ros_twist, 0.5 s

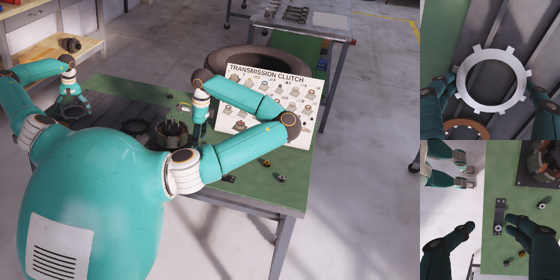R 350 -183 170, 1 0 -100, 99 13 1, 52, tips 0 -35 145, 12 34 146, -12 35 147. L 552 464 14, 1 0 -100, 39 -92 0, 122, tips 0 71 145, 12 -69 146, -12 -69 146. Base. Camera -718 -490 945, 80 20 -57, 29 -95 8

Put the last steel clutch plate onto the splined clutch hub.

right_twist: {linear: {x: 0.000, y: 0.000, z: 0.000}, angular: {x: 0.00, y: 0.00, z: 0.00}}
right_gripper: {position: 0.052}
right_thumb: {thumb_x: 0.000, thumb_y: 0.000, thumb_z: 0.000}
right_index: {index_x: 0.000, index_y: 0.000, index_z: 0.000}
right_middle: {middle_x: 0.000, middle_y: 0.000, middle_z: 0.000}
left_twist: {linear: {x: 0.000, y: 0.000, z: 0.000}, angular: {x: 0.00, y: 0.00, z: 0.00}}
left_gripper: {position: 0.102}
left_thumb: {thumb_x: 0.000, thumb_y: 0.009, thumb_z: -0.001}
left_index: {index_x: 0.000, index_y: 0.016, index_z: 0.001}
left_middle: {middle_x: 0.000, middle_y: 0.007, middle_z: 0.000}
cmd_vel: {linear: {x: 0.000, y: 0.000}, angular: {z: 0.000}}
